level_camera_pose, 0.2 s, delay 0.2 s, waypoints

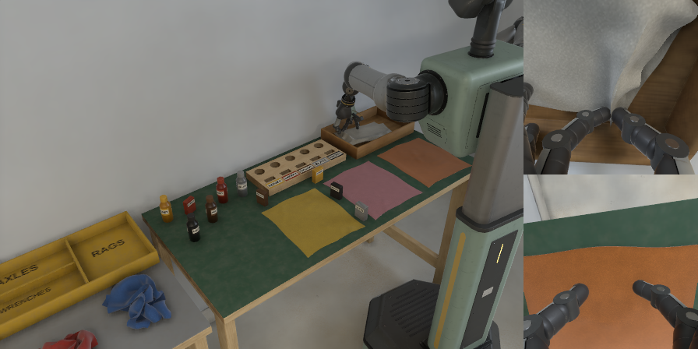R 694 1013 1667, -1 100 0, 53 0 -85, 45, tips 0 -32 145, 23 103 129, 0 30 147, -23 102 129. L 300 1048 1846, -13 98 17, -82 -1 -58, 0, tips 0 10 146, 23 -83 143, 0 -7 147, -23 -83 143. Base. Camera 1083, -3 57 82, 100 6 0
R674753667499600500553500415045t500500500i500500500m500500500r500500500 L575762711487598517418499442000t500500500i500500500m500500500r500500500 B500500500

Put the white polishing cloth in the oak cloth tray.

R673753667t500499500i500499500r500500501 L575762711488598516418499442032t500516499i500481487m500483499r500480486 B500499499
